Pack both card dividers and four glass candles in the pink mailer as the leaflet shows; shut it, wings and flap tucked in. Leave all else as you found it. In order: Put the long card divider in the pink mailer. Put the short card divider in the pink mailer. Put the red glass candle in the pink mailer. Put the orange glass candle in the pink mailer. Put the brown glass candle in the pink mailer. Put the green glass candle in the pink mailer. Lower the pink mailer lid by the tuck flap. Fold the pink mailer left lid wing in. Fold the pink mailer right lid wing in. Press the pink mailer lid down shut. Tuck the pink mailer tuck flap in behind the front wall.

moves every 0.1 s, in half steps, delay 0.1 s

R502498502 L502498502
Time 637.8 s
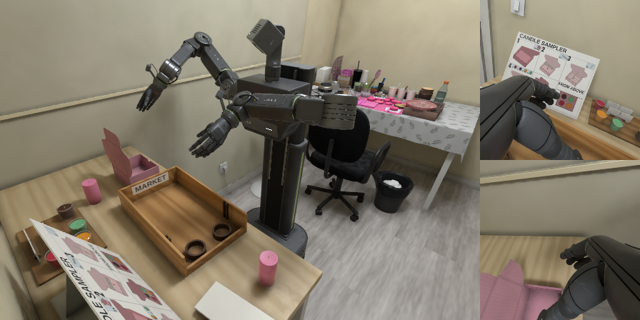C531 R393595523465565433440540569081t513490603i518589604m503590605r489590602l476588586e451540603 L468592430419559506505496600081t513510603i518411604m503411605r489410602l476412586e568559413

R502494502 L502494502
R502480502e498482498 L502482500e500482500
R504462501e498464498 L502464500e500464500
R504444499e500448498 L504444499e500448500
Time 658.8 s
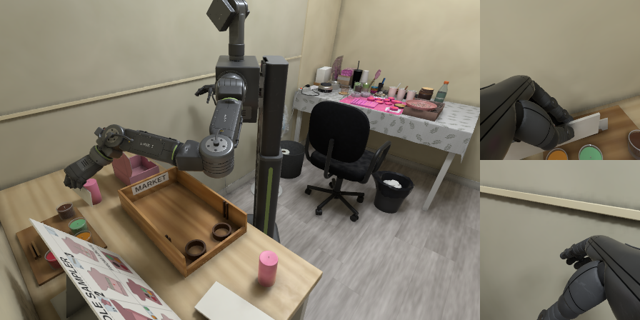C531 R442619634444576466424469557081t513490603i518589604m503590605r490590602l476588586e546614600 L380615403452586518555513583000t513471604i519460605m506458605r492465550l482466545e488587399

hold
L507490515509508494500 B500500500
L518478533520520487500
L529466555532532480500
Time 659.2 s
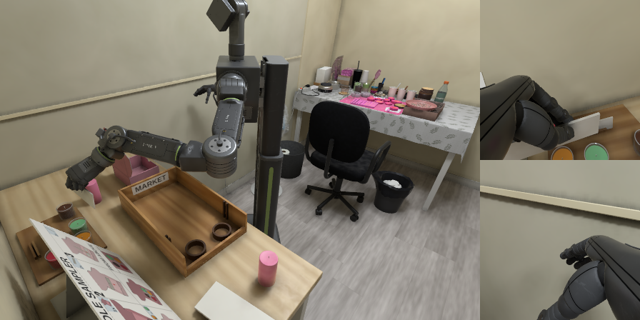C531 R441619633445576466423470556081t513490603i518589604m503590605r490590602l476588586e546614600 L382615402453586519555512583000t513471604i520460605m506458605r492465550l482466545e490586399

L536456576542540476500
L542446595548546475500
L545442609551550472500
L550440622552550474500
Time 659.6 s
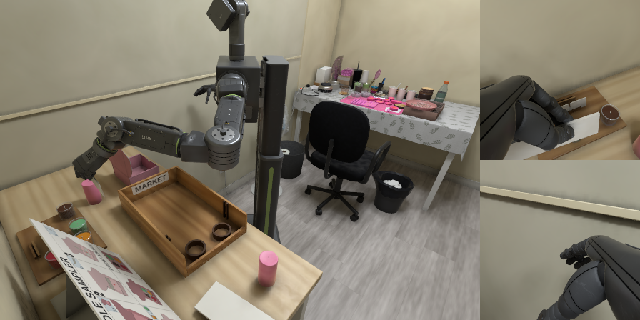C531 R441619633445576466423469556081t513490603i518589604m503590605r490590602l476588586e546614600 L387609413469585543569489571000t513471604i520460605m506459605r492465550l482466545e492578397

L553440634548548475500
L555446643544542478500e487470497
L554452650536538479500e478494501
L551462655529530485500e465528508
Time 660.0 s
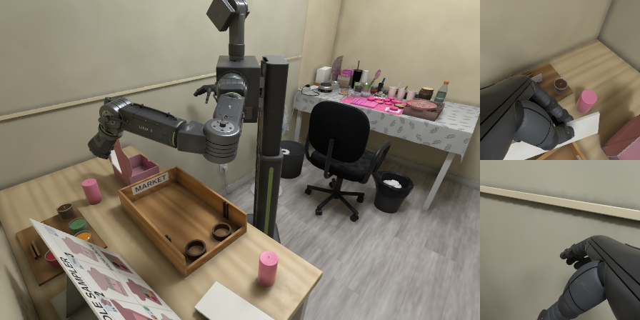C531 R441619633445576466423469556081t513490603i518589604m503590605r490590602l476588586e546614600 L396600434494573569581463546000t513471604i520460605m506459605r492465550l482466545e490573396

L544476660522524489500e452552513
L533498663e436558518
L519518664506508499500e423558523
L501546658499500504500e411560534
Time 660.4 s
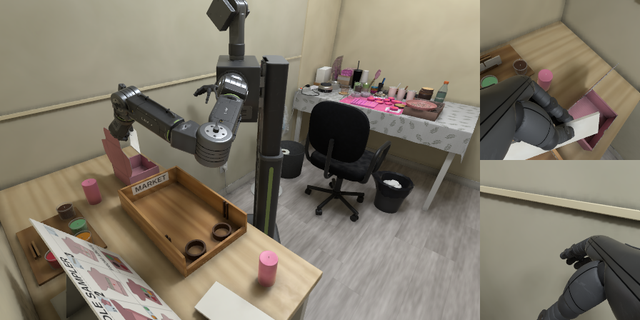C531 R441619633445576466423469556081t513490603i518589604m503590605r490590602l476588586e545614600 L403595456508563577583453530000t513471604i520459605m506459605r492465550l482466545e484578398

L482572646492494508500e403562544
L463594625483486514500e401560553
L448610606473478518500e399552560
L437620586464470524500e398542566
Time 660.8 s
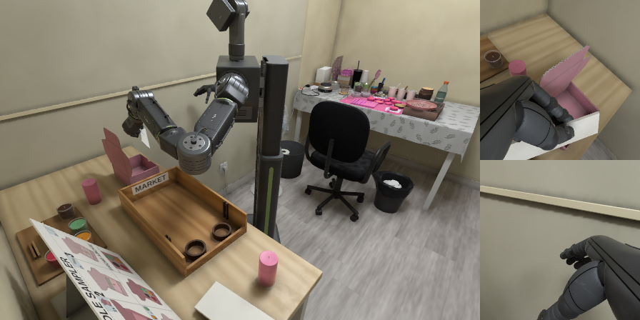C531 R441619633445576466423470556081t513490603i518589604m503590605r490590602l476588586e546614600 L402606482506566575583455532000t513471604i520459605m506459605r492465550l482466545e469588404

L434624570459464528500e396532575
L438610553459464528500t501493498m499502500e404524575
L446592541461466525500e408508572
L453578535464468524500e393460573
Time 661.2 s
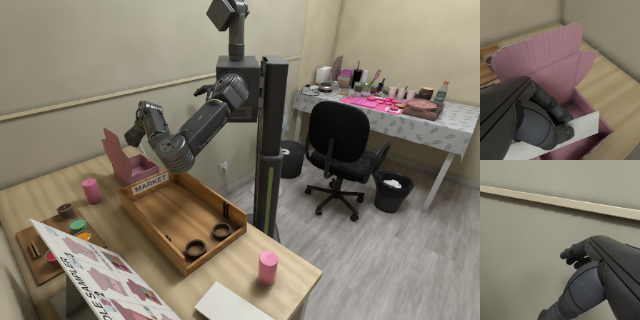C531 R441619634445576466423470556081t513490603i518589604m503590605r490590602l476588586e546614600 L391626493486579560580474554000t513471604i520459605m505458605r492465550l482466545e454594415

L458570530466470522500e371396584
L459562519466472522500e364354605
L467540501473478516500e397370591
L479518488482486510500e442414560
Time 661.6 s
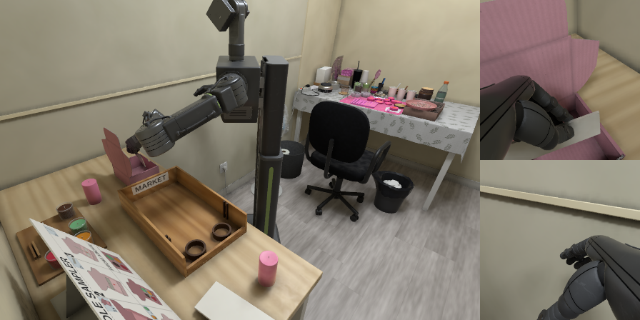C531 R441619633445576466423470556081t513490603i518589604m503590605r490590602l476588586e546614600 L383639499468585541572494569000t513471604i520459605m505458606r492465550l482466545e435583428

hold
hold
hold
hold
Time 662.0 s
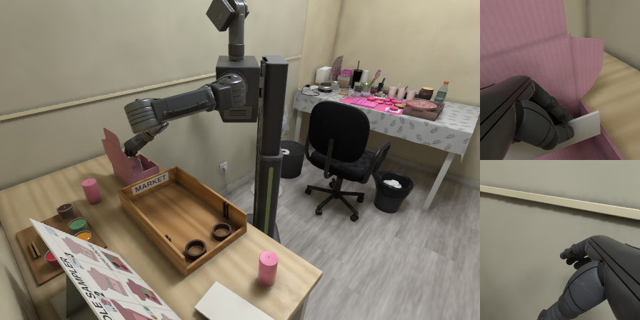C531 R441619634445576465423470556081t513490603i518589604m503590605r490590602l476588586e546614600 L380641498462586532568503574000t513471604i520459605m505458606r492465550l482466545e428573435

L500510500494494501500e478468538
L500520498489488505500e461444572
L499538494487486507500e461460581
L499556494489488507500e471494570
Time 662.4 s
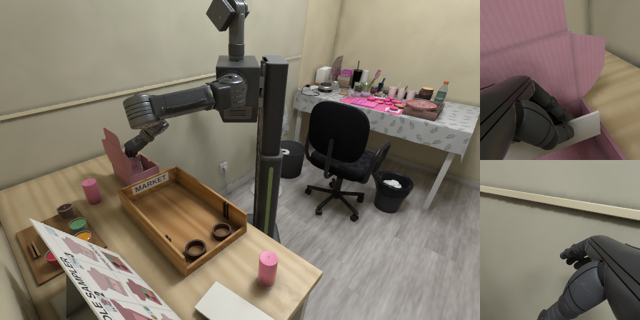C531 R441619633445576466423470556081t513490603i518589604m503590605r490590602l476588586e546614600 L380643498460587529566505575000t513471604i520459605m505458606r492465550l482466545e425569440

L501566494493492504500e484532549
L501570496
L503560497
L503546497
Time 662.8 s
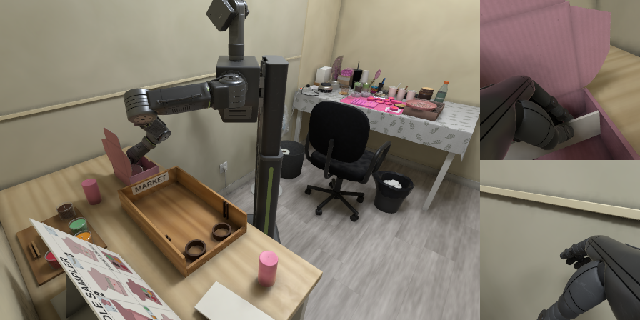C531 R441619634445576465423470556081t513490603i518589604m503590605r490590602l476588586e546614600 L379651497457587523562510578000t513471604i520459605m505458606r492465550l482466545e422571448

hold
L502512500t500493498i500502499m500503498
hold
hold
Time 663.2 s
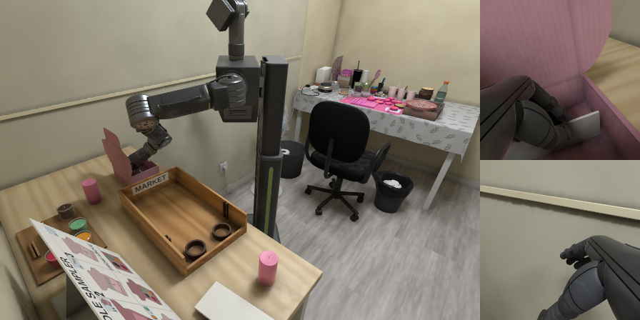C531 R441619634445576465423470556081t513490603i518589604m503590605r490590602l476588586e546614600 L380658497457587523561510578000t513471604i520459605m505458606r492465550l482466545e422575450

hold
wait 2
L503500495
hold
hold
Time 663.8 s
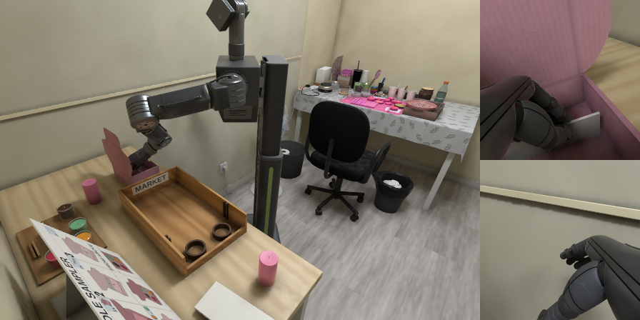C531 R441619634445576465423470556081t513490603i518589604m503590605r490590602l476588586e546614600 L380658497457587523561510578000t512471604i520460605m505459605r492465550l482466545e422575450

hold
hold
L500502498503498497500e506510488
L499502496507494494500e508512482
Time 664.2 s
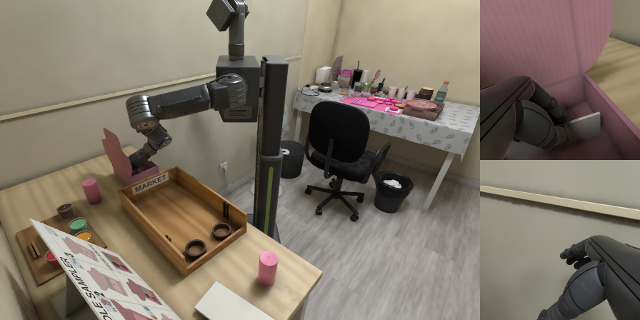C531 R441619634445576465423470556081t513490603i518589604m503590605r490590602l476588586e546614600 L380658496457587523561510578000t513471604i520460605m505458605r492465550l482466545e422575449

L499500494
hold
hold
hold
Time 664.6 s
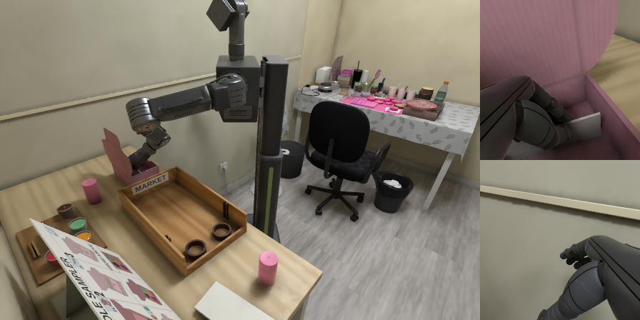C531 R441619634445576465423470556081t513490603i518589604m503590605r490590602l476588586e546614600 L380659496458588524560507580000t513471604i520460605m505458605r492465550l482466545e423577447

L502500500
hold
Lt501495499m500502499
L502502500t500498500i499500500m500501500e503508495
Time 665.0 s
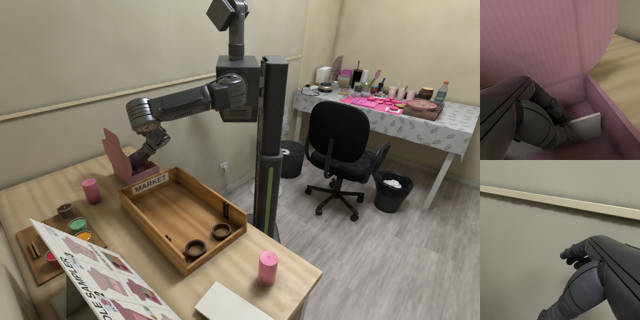C531 R441619634445576465423470556081t513490603i518589604m503590605r490590602l476588586e546614600 L379659496458588524560506580000t513471604i520460605m505458605r492465550l482466545e423577447

Lt500501500i500499500m500499500e506514490
L502504498i500498501m500498500
Lt500501500i501497501m500498500e508520490
L500502498t500502500i501495502m500497500
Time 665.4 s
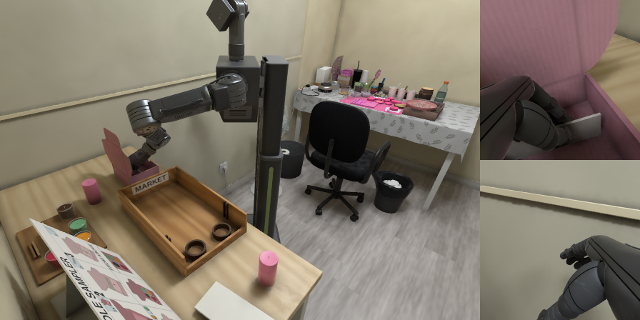C531 R441619634445576465423470556081t513490603i518589604m503590605r490590602l476588586e546614600 L380659496458588524560506580002t512473605i520460605m505457605r492465550l482466545e424578446

Lt500506500i500492501m500493500r500500501l500500501
L502484500t500511500i501485500m500486500r500501502l500501502
L504462499t500513500i500484500m500485500r500502503l500501503e498470490
L506434499502502498500t500508500i500487500m500488500l500501503e497448486
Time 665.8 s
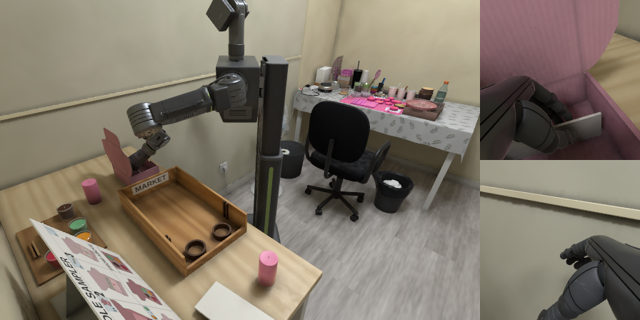C531 R441619634445576465423470556081t513490603i518589604m503590605r490590602l476588586e545614600 L379659496458588524560506580016t512479605i520451606m505449605r492466551l482466546e424580445

L508410500506504492500t500502500i499493500r500500502e502428473
L517382502516510480500t500498500i500497499e515406447
L529362502524516468500r500500501l501500501e533384429
L541348499530520460500r500500501e552378414
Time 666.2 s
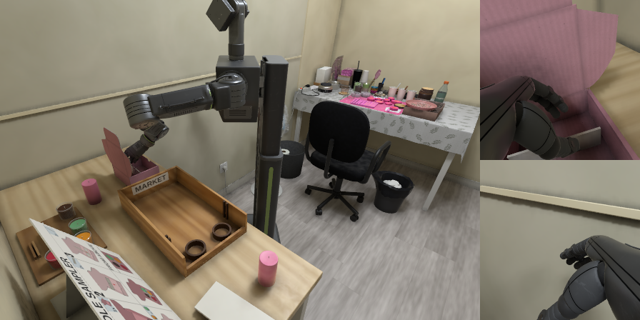C531 R441619634445576465423470556081t513490603i518589604m503590605r490590602l476588586e546613600 L380649496461588526561503579035t512486605i520438606m505438605r492467554l482467549e425569441

L548342493532522458500e570386408
L553342482530522458500r500499501e584404407
L558350464529522463500e596424409
L557368436525520466500e611454401
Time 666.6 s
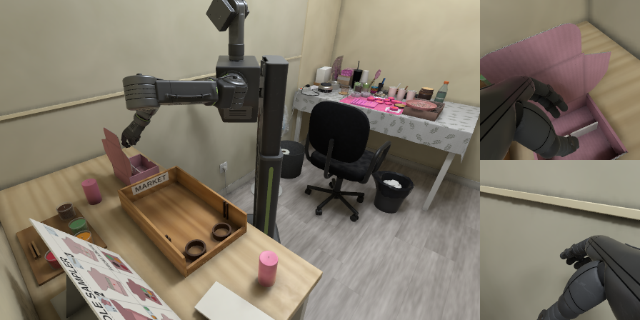C531 R441619634445576465423470556081t513490603i518589604m503590605r490590602l476588586e546614600 L386626496482589542566479572034t512484605i520438605m505437605r492467555l482467550e434551427

L553394406522520470500e623482399
L540432376517518474500
L523470355514516478500
L502508344511512483500
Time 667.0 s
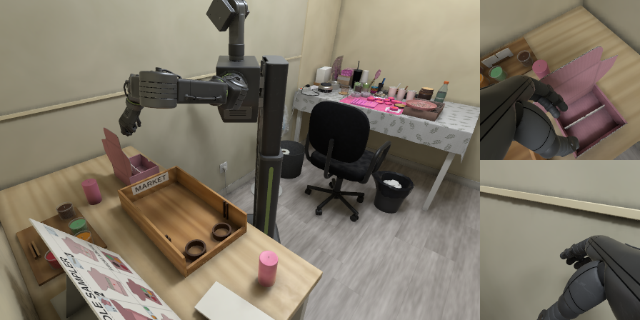C531 R441619634445576465423470556081t513490603i518589604m503590605r490590602l476588586e546614600 L396604483505584555567457560034t512484605i520438605m505437605r492466555l483467550e452546411

L485534341507510486500
L473552344502508491500
L464560348499506494500
L457566354494504499500
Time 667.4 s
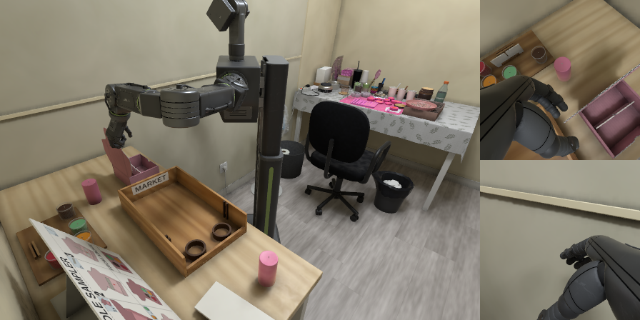C531 R441619633445576465423469556081t513490603i518589604m503590605r490590602l476588586e546614600 L395607458516580558567448553034t512484605i520438605m505437605r492466555l483467550e466554402

L451570357490502502500
L444572361485500507500
L440572362482498510500e477516507
L435572365477496515500e468512513
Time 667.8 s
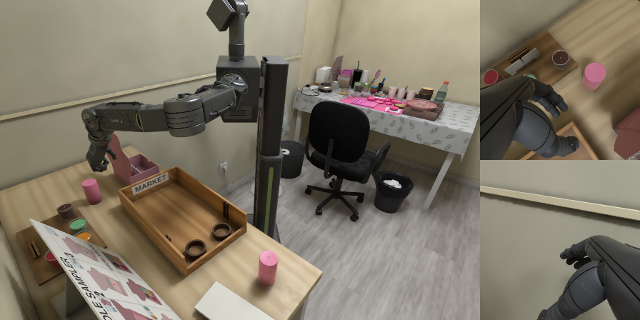C531 R441619633445576465423470556081t513490603i518589604m503590605r490590602l476588586e546614600 L387618435517582555568450553034t512484605i520438605m505437605r492466555l483467550e468559401

L433572367474494520500
L430572370470490523500
L428570373467488526500
L427570375464486531500
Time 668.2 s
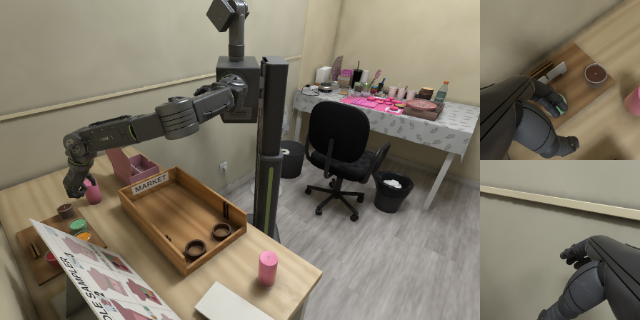C531 R441619633445576466423470556081t513490603i518589604m503590605r490590602l476588586e546614601 L376630413508589546571463560034t512484605i520438605m505437605r492466555l483467550e462562403

L426568379460486534500
L431560395462486533500
L442550415465488528500
L461532445476490522500
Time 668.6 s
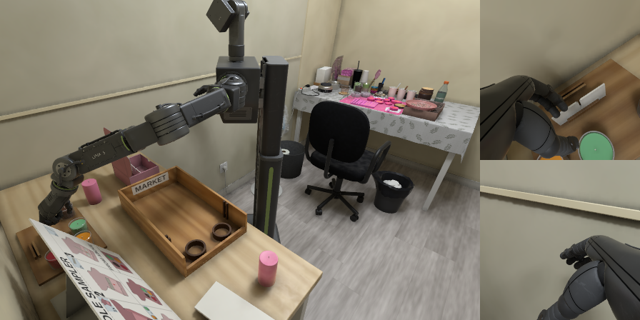C531 R441619633445576466423470556081t513490603i518589604m503590605r490590602l476588586e546614601 L363641393491596528570486570034t512484605i520438605m505437605r492466555l483467550e453568408

hold
hold
hold
hold
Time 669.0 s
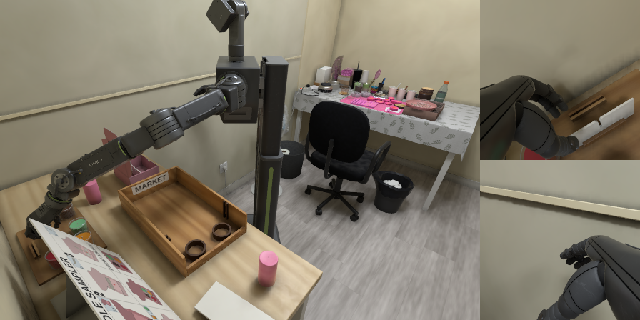C531 R441619633445576466423470556081t513490603i518589604m503590605r490590602l476588586e546614601 L358645386481597518568499574034t512484605i520438605m505437605r492466555l483467550e449572411

hold
hold
hold
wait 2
L501498504
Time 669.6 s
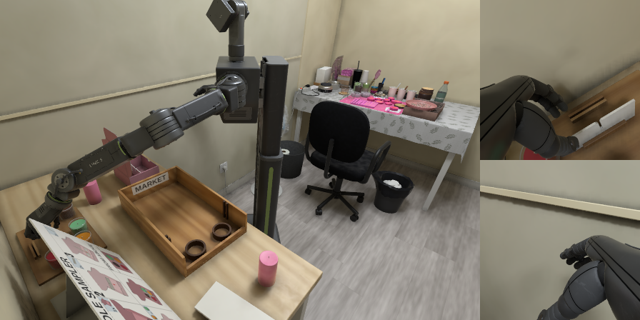C531 R441619633445576466423470556081t513490603i518589604m503590605r490590602l476588586e546614601 L358646386481597518568500574034t512484605i520438605m505437605r492466555l483467550e449572411

hold
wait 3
L502496500
Ri501500500r500493501l500499501
Rm501500500r500468497l501483506
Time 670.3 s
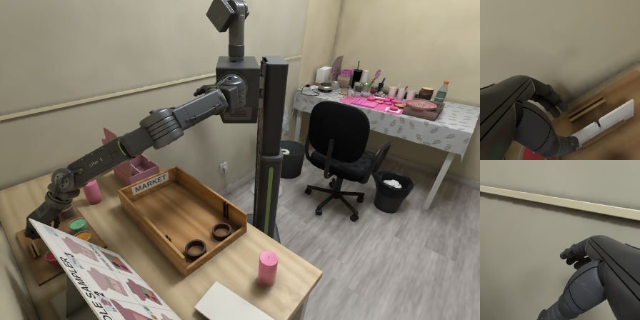C531 R441619633445576466423470556081t513490603i518589604m503590605r490590602l476588586e546614601 L358646386481597518568500574034t512484605i520438605m505437605r492466555l483467550e449572411

Ri502500500m502500500r501447476l505456499
Rr502456458l506448476 L502498502
Rr501479462l504467460
Rl501490468
